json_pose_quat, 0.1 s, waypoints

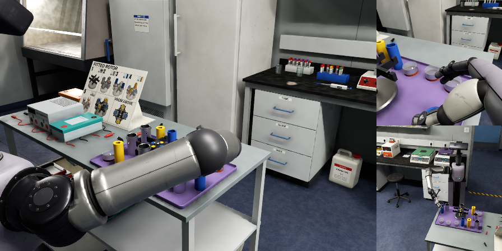R 637 -176 125, 7 77 -63, 100 -9 0, 62, tips 13 2 105, 20 76 106, 5 77 106, -8 34 55. Base. Camera -254 -586 627, 82 42 -38, 46 -89 0
{"arm": {"position": [0.637, -0.176, 0.125], "rotation": [0.288, -0.668, -0.609, -0.316], "gripper": 0.062, "thumb": [0.013, 0.002, 0.105], "index": [0.020, 0.076, 0.106], "middle": [0.005, 0.077, 0.106], "ring": [-0.008, 0.034, 0.055]}, "base": [0.000, 0.000, 0.000]}

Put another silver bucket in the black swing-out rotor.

{"arm": {"position": [0.636, -0.175, 0.181]}}
